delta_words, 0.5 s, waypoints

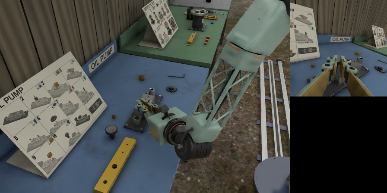R -16 611 760, -47 21 86, 88 -2 48, 8. Camera 700, 0 60 80, 100 1 0

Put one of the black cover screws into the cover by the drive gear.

R right 1 down 9 tipaway 0 close 8
